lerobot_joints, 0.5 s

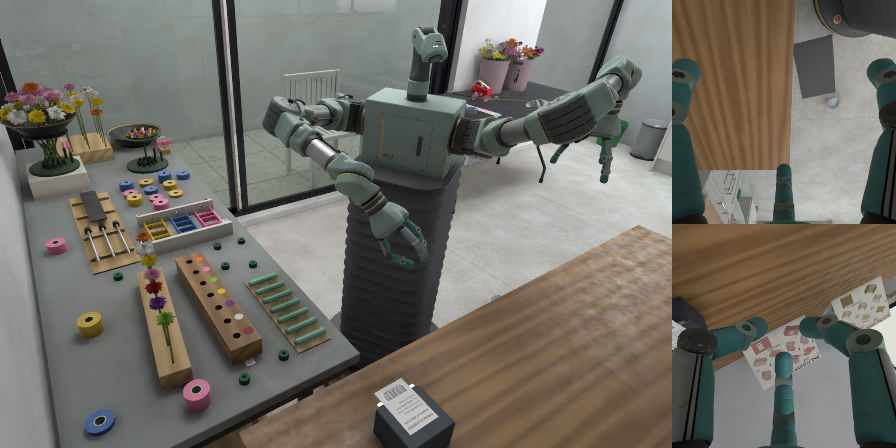R joints 104 8 -110 88 142 -36 -46, 488 184 261, -5 72 -69, -34 64 69, 33, tips 0 -25 147, 21 12 147, -21 12 147. L joints 119 29 46 124 12 120 64, 47 504 405, 0 0 -100, 0 -100 0, 142, tips 0 82 147, 71 -41 147, -71 -41 147. Torso joints 396. Base. Camera 1363 370 858, -78 -36 -51, -44 90 4
{"right_j1.pos": 104.2, "right_j2.pos": 8.1, "right_j3.pos": -110.2, "right_j4.pos": 87.7, "right_j5.pos": 141.9, "right_j6.pos": -36.0, "right_j7.pos": -45.6, "right_grip.pos": 23, "right_thumb_x.pos": 0.0, "right_thumb_y.pos": -24.9, "right_thumb_z.pos": 146.7, "right_index_x.pos": 21.1, "right_index_y.pos": 12.0, "right_index_z.pos": 146.9, "right_middle_x.pos": -21.1, "right_middle_y.pos": 12.0, "right_middle_z.pos": 146.9, "left_j1.pos": 119.1, "left_j2.pos": 28.6, "left_j3.pos": 45.7, "left_j4.pos": 124.4, "left_j5.pos": 11.6, "left_j6.pos": 120.2, "left_j7.pos": 63.5, "left_grip.pos": 100, "left_thumb_x.pos": 0.0, "left_thumb_y.pos": 82.0, "left_thumb_z.pos": 146.6, "left_index_x.pos": 71.1, "left_index_y.pos": -41.1, "left_index_z.pos": 146.5, "left_middle_x.pos": -71.1, "left_middle_y.pos": -41.0, "left_middle_z.pos": 146.5, "t1.pos": 396.2, "forward.pos": 0.0, "left.pos": 0.0, "turn_left.pos": 0.0}

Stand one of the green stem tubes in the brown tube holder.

{"right_j1.pos": 95.8, "right_j2.pos": 14.4, "right_j3.pos": -98.0, "right_j4.pos": 83.0, "right_j5.pos": 134.4, "right_j6.pos": -67.9, "right_j7.pos": -40.9, "right_grip.pos": 24, "right_thumb_x.pos": 0.0, "right_thumb_y.pos": -24.8, "right_thumb_z.pos": 146.7, "right_index_x.pos": 21.3, "right_index_y.pos": 12.1, "right_index_z.pos": 147.0, "right_middle_x.pos": -21.4, "right_middle_y.pos": 12.1, "right_middle_z.pos": 147.0, "left_j1.pos": 119.2, "left_j2.pos": 28.6, "left_j3.pos": 45.7, "left_j4.pos": 124.3, "left_j5.pos": 11.6, "left_j6.pos": 120.2, "left_j7.pos": 63.5, "left_grip.pos": 100, "left_thumb_x.pos": 0.0, "left_thumb_y.pos": 82.0, "left_thumb_z.pos": 146.6, "left_index_x.pos": 71.1, "left_index_y.pos": -41.1, "left_index_z.pos": 146.5, "left_middle_x.pos": -71.1, "left_middle_y.pos": -41.0, "left_middle_z.pos": 146.5, "t1.pos": 395.9, "forward.pos": 0.0, "left.pos": -0.1, "turn_left.pos": 0.0}
